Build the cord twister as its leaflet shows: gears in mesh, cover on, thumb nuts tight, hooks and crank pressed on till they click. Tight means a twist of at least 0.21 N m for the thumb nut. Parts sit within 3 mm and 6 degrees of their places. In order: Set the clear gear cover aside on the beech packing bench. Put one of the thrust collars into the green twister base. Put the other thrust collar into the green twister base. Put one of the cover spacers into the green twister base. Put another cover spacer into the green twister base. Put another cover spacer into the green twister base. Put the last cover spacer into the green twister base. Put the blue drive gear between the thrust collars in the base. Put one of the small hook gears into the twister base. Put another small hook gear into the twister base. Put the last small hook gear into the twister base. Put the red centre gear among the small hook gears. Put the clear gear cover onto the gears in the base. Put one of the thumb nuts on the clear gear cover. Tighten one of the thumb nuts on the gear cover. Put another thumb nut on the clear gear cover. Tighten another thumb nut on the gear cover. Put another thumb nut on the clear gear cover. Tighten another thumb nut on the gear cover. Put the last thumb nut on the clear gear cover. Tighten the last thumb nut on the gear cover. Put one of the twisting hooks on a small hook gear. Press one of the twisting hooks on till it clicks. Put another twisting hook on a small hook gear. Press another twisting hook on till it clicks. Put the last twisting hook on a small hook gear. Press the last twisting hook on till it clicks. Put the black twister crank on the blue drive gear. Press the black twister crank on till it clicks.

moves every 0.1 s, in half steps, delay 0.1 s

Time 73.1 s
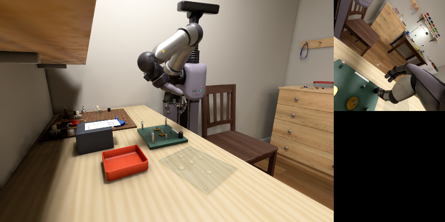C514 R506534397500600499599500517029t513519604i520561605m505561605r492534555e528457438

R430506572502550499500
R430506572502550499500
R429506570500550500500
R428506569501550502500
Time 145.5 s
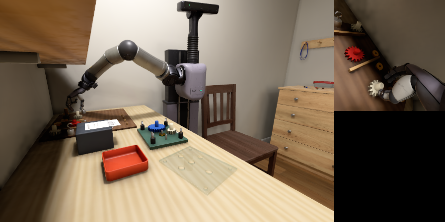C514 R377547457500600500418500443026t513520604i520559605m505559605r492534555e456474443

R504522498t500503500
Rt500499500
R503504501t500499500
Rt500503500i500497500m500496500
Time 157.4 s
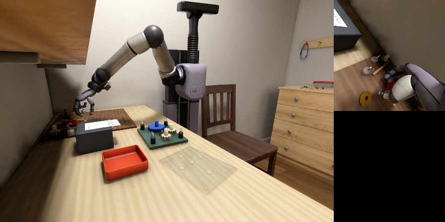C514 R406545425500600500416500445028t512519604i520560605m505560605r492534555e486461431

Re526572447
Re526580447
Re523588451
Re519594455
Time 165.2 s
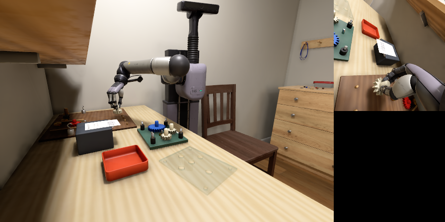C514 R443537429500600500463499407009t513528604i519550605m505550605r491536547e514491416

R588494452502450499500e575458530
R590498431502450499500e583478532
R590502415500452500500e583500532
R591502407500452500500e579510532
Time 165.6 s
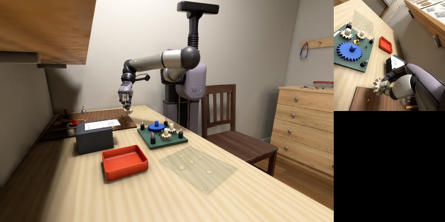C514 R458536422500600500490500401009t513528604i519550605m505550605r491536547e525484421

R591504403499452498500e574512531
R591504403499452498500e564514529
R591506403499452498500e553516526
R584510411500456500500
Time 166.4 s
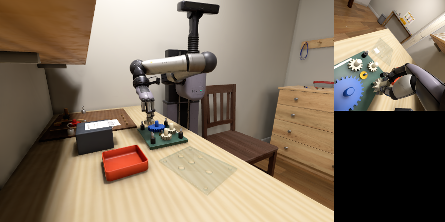C514 R484539393500600501539501408009t513528604i519550605m505550605r491536547e544488429

R507516496
R502508499
R502504499
hold
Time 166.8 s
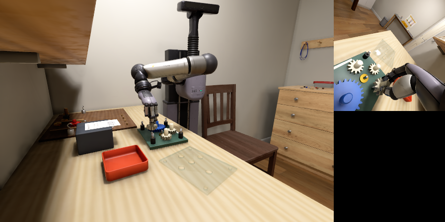C514 R486542392500600500542500409009t513528604i519550605m505550605r491536547e544490429

hold
hold
R501502502500502500500
R499504503500504500500
R499504503500506500500
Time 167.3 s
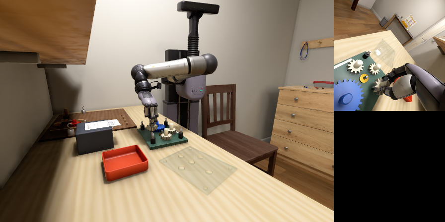C514 R486543391500600500542500409009t513528604i519550605m505550605r491536547e544490429

R499504503
R498506501500504500500
R498508501
R499506503
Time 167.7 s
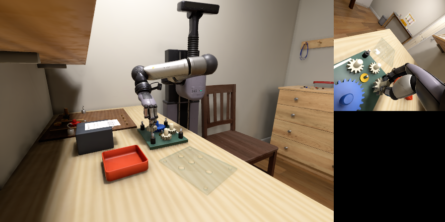C514 R486544392500600500539500408009t513528604i519550605m505550605r491536547e544490429

R501504506
R506502506
R508502502
R505500497
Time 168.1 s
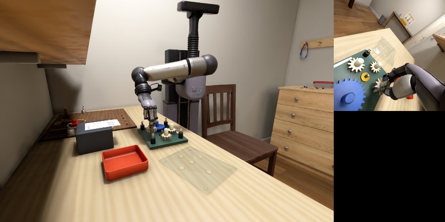C514 R485545392500600500539500408009t513528604i519550605m505550605r491536547e544491429

R502502495
R501512497
R501522502
R500526504
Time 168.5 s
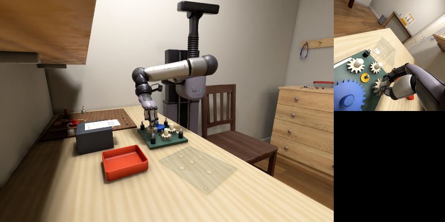C514 R486546391500600500538500408009t513528604i519550605m505550605r491536547e545491429

R500524504e500522496
R502516504e501518497
Re502512499
hold
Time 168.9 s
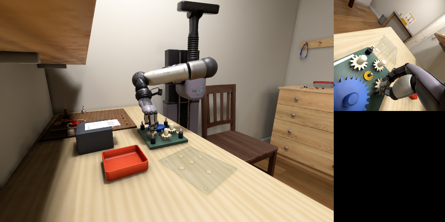C514 R486550392500600500538500408009t513528604i519550605m505550605r491536547e544494428

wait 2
Rt501506499i500498500m500497499
R501498502t500501500i500500501m500499500
R501496502t500499500i500501500m500501500
R501492502t500497500i500503500m500503500
R501476502t500496499i500504499m500504499
R501454502t500495500i500505500m500505500r500499502
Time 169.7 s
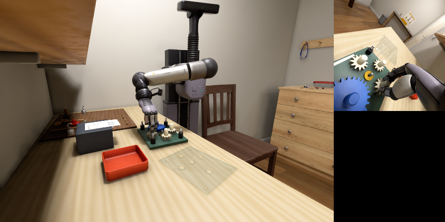C514 R486550392500600500539500408013t513526605i520552605m505552605r491536547e545494428

R497422504500502500500r500499504
R488402507500506500500t500496500i500504500m500504500r500499504
R464410517500516500500t500497500i500504500m500503500r501499505
R436434528500526500500
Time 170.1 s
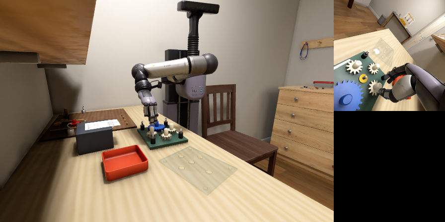C514 R485540392500600500538500407023t513522604i520557605m505557605r491535551e545489429

R409468538500536500500r500499503e452482474
R391492543500544500500t500499500m500501500r500499502e437496464
R383508548501548502500
R381514549501550502500
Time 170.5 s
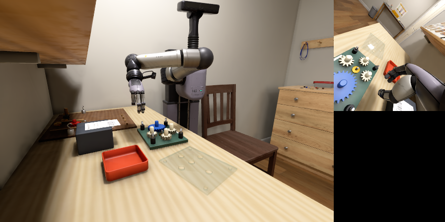C514 R472532397501600500521500402027t513520604i520560605m506559605r492534555e537484426

R379516550501550502500
R378516548500550500500
R378516548498550501500
R379516550498550501500e408512477
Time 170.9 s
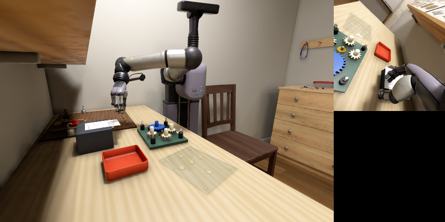C514 R452535405500600500492500400028t513519604i520560605m506560605r492534555e524484420

R379516550501550502500
R379516550501550502500
R379516550501550502500
R379516550499550503500
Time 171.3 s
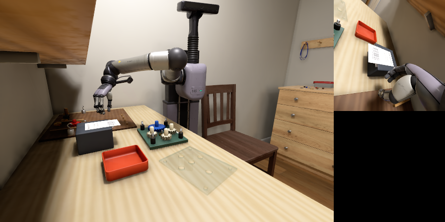C514 R432538412501600500465500406028t513519604i520560605m506560605r492534555e508486417

R379514550498550501500
R378514548498550501500
R378516548500550500500e413522511
R380516547501550502500e415530515
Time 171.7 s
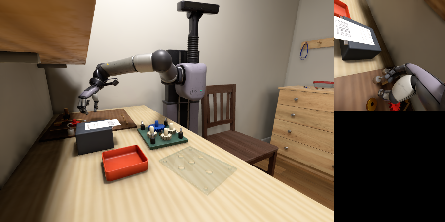C514 R412541420501600500440500420028t513519604i520560605m506560605r492534555e493487417

R390514544501546502500
R403514539499542503500
R431516528499530503500
R459520518499518503500
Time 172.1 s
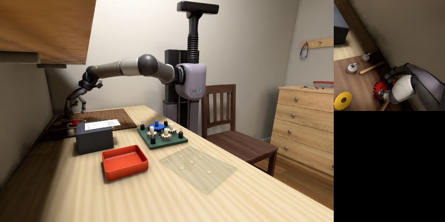C514 R393543427501600500421501439028t513519604i520560605m506560605r492534555e479491420

R483516507
R495510503500504500500
hold
hold
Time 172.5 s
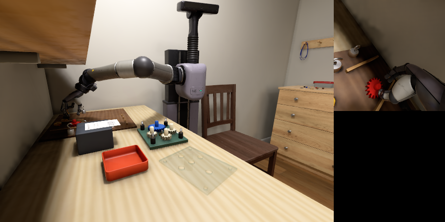C514 R388546430500600500416500445028t513519604i520560605m506560605r492534555e475493421

hold
R504514498
R503530496t500502500i500497500m500497500
R503542496t500504500i500498500m500498500
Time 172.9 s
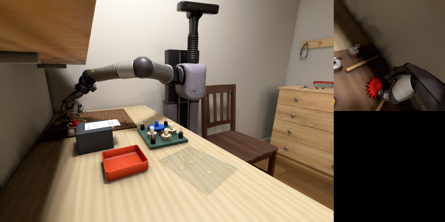C514 R388548430500600500416500446028t513519604i520560605m506560605r492534555e475493421

R502542499t500502500i500498500m500498500
R503530501t500504500i500498500m500498500
Rt500499500i500499500m500499500
Rt500499500
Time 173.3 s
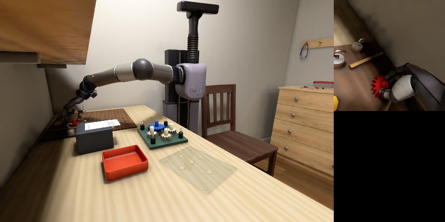C514 R388554429500600500416500446021t513523604i520557605m505557605r492534555e475495421

Rt500503500i500496500m500496500
Ri500495500m500495500
Rt500504500i500495500m500495500
Rt500504500i500495500m500495500
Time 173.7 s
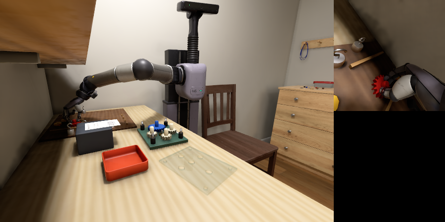C514 R388554429500600500416500446015t513525604i520553605m505553605r492534555e475495421

Rt500504500i500495500m500495500
Rt500499500m500495500
Rt500503499i500498499m500499499
Rt501508497i499497498m500498498r500500499
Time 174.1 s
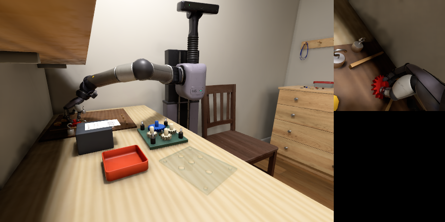C514 R388554429500600500416500446011t513525605i520549606m506548606r492534555e475495421

Rt501514496i499496498m499497498r500500497
hold
Rt501511497m500496498r500500498
Rt501510497i499494498m500495498r500500498
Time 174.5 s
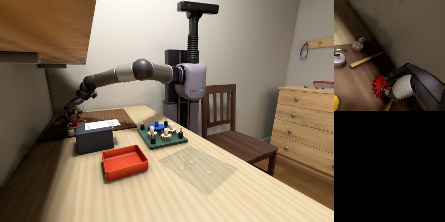C514 R388554429500600500416500446009t513528604i520550605m505549605r492534553e475495421

Rr500500498
Rr500500498
hold
Rr500500498
hold
R502490499
R502478499r500501499
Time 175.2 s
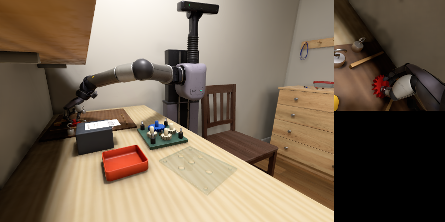C514 R388554429500600500416500446009t513528604i520550605m505549605r492534549e475495421

R506472499501496502500
R516474500501490502500
R533478498500482500500
R553480496500470500500r500501499
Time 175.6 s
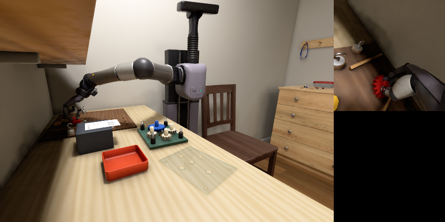C514 R389551429500600500417500444009t513528604i520550605m505549605r492535548e476494421

R569478492500460500500
R579478491500454500500
R580478488500452500500
R579478487500450500500
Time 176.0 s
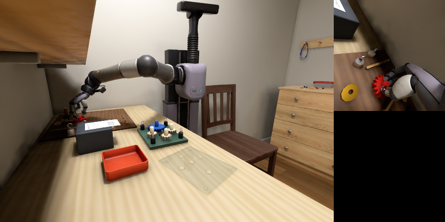C514 R398548428500600500430500429009t513528604i520550605m505549605r492535547e480491420

R580478484499450498500e536488492
R579478482499450498500e536490492
R578478480499450498500
R576478481500450500500
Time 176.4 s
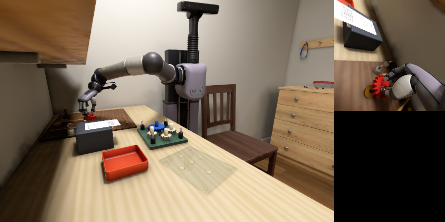C514 R411545425500600500452500412009t513528604i520550605m505549605r492535547e487489418

R576478481500450500500
R578478480500450500500
R578478480502450499500
R578478480501450497500e538474502
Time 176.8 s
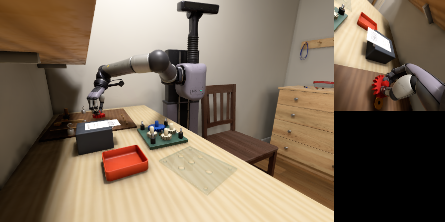C514 R423541422499600500479500402009t513528604i520550605m505549605r492535547e493487417

R576478481499450498500e538462507
R576478481499450498500e539446513
R576478481500450500500e541446516
R578478480500450500500e542440523
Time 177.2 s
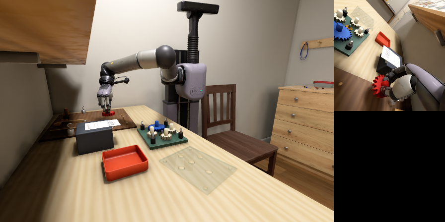C514 R436538419500600500507500400009t513528604i520550605m505549605r492535547e500482418

R578478480500450500500e543446524
R576478481500450500500e540442528
R576478481500450500500e540450528
R576478481500450500500e542456527
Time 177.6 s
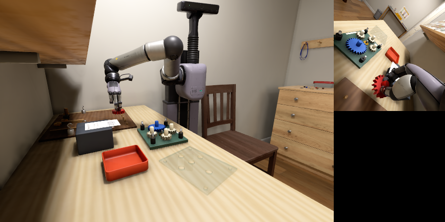C514 R448535415500600500535500406009t513528604i520550605m505549605r492535547e507473422

R576478481500450500500e541456533
R578478480502450499500e542462532
R578476480502450499500
R576476481500450500500e540470531
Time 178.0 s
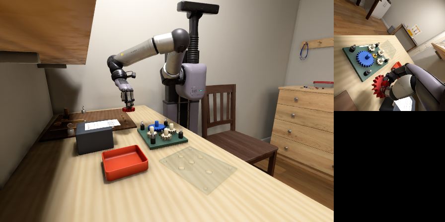C514 R461532412500600500560500420009t513528604i520550605m505549605r492535547e514465427

R576478481500450500500e536468533
R578478480499450498500
R578480476499450498500e534478529
R579484469500450500500e530478529
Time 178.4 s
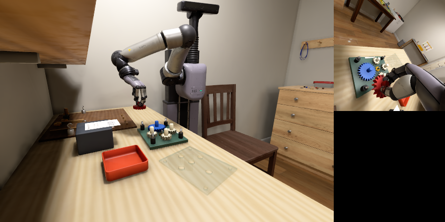C514 R473528409500600500580500440009t513528604i520550605m505549605r492535547e521461432

R579488461500450500500e521476530
R580492454500450500500e514478526
R574508453500454500500e510494510
R565534456500462500500
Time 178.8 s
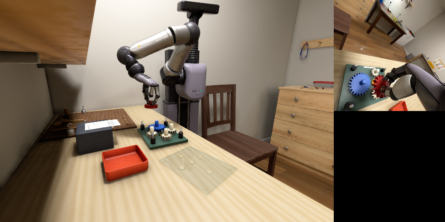C514 R486526403500600500594500465009t513528604i520550605m505549605r492535547e525457437

R548566467500472500500
R531594481499482498500
R514594492
R504574500
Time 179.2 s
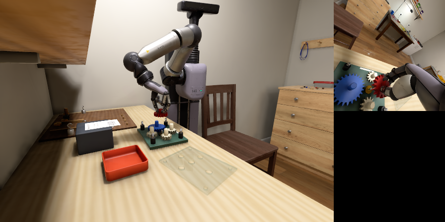C514 R495535396500600501599500483009t513528604i520550605m505549605r492535547e526461434

R502546504
R502524504
R503512501
hold
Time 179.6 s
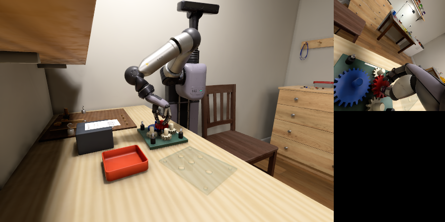C514 R495545396500600500599500484009t513528604i520550605m505549605r492535547e525465430

Rt502510497i498493498r500501500
hold
hold
R501500502498504501500
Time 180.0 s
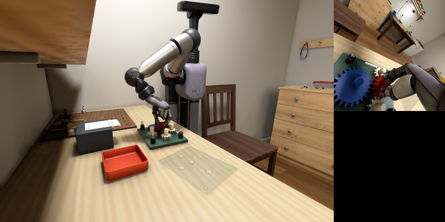C514 R495546396500600500599500484009t513528604i520550605m505549605r492536547e525465430

R501502502498508501500
R501502502500510500500
R501504502500510500500
R499506498500508500500
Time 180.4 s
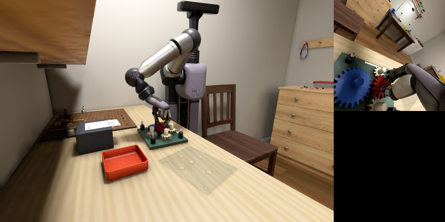C514 R495547396500600500598500481009t513528604i519550605m505549605r492536547e525465430

R499508498
R497506499
R497504504
R502502508
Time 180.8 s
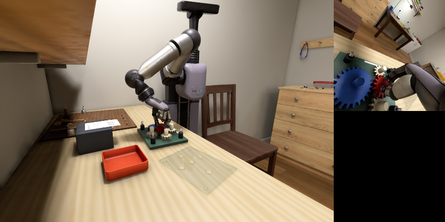C514 R495548395500600500597500478009t513528604i519550605m505549605r492536547e525466429

R505502509
R506502503
R508504498
R505508497
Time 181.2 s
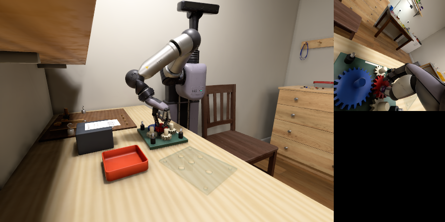C514 R495548396500600500597500478009t513528604i519549605m505548605r492536547e525466430

R502514499t500510497i499494498m500497499
hold
R499504503
hold
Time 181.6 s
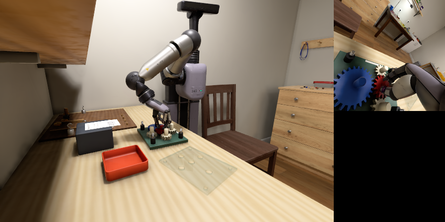C514 R495550396500600500597500478009t513528604i519549605m505549605r492536547e525466429

hold
hold
hold
R499498503
hold
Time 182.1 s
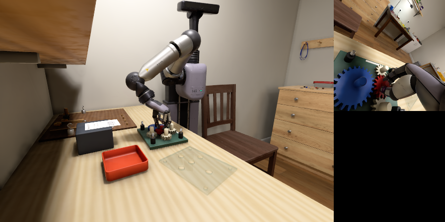C514 R495550396500600500597500478009t512528604i519549605m505549605r492536547e525467429

hold
R499508503
R499514503
R499516503
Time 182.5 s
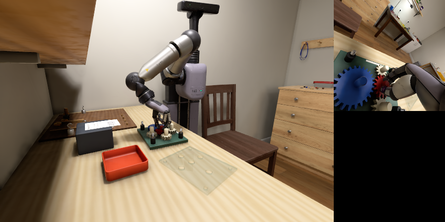C514 R495550396500600500597500478009t512528604i519550606m505549605r492536547e525467429

hold
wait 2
R499500503t501505499i500497499m500498499
Rt501500500i500500501m500499500
R499498503t500498500i500502500m500501500
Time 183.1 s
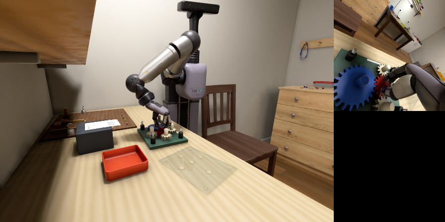C514 R495552396500600500597499478010t512527604i520550606m505550606r492536547e524468428

R499494503t500497500i500503500m500503500
R501482502t500496500i500504500m500504500
R501468502t500496500i500506499m500506499r500499502
R502460504m500505499r500498505
R502462504i500503500m500503500r500498506
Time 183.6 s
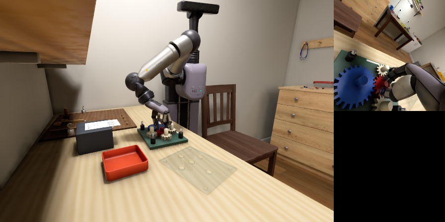C514 R495550396500600500597500478018t512523604i520555606m505554605r492536548e525466429

Rr500499505
hold
R503496501i500499500r500500502
hold
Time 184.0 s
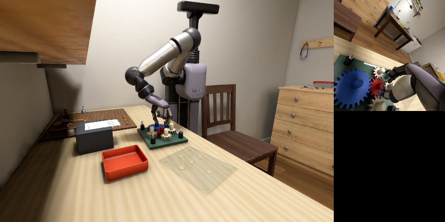C514 R495545396500600500597500478023t512522604i520558606m505558605r492534554e525464431

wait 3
R503498501
hold
hold
Rt500499500i500502500m500499500
Rt500492502i499510502m500492495
Rt501481502i497521501m499482481
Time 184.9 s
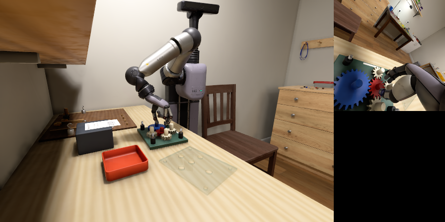C514 R495545396500600500597500478023t512521604i520558606m505557605r492534555e526464431

Rt500473500i496526499m500482468
Rt501476497i495521496m499491468
Rm501497481
Rt500494498i497504498m501499492
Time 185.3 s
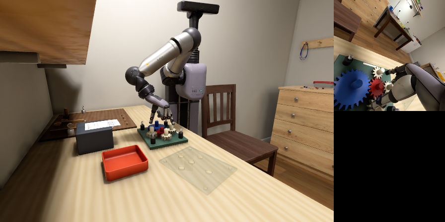C514 R495545396500600500597500478056t513493604i515586605m504538570r492534555e526464431

Rm501499495
hold
hold
hold
hold
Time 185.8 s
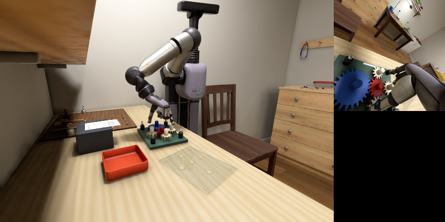C514 R495545396500600500597500478059t512490603i513586605m505537563r492534555e526464431

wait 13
R504486495500502500500t500507501i500495500
R511476487500506500500t501512498i500488492
R525482462500514500500t500515491i500490490
R541496437500524500500t500513487i500492487
R555512409500534500500t500508492i500497495
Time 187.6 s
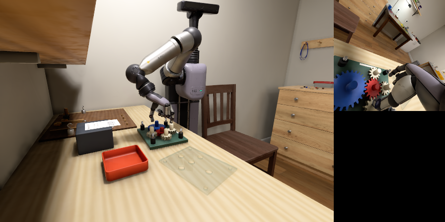C514 R496543393500600500597500475040t513502601i513573600m505537563r492534555e527464432

R566520391500542500500t499502500i500497499m500500499r500500499
R572524381498546501500t499499499i500498497r500500501
R575526379498548501500t500500499i500502501r500500501
R576526377497548499500t500503498i500500501m500500499r500500499
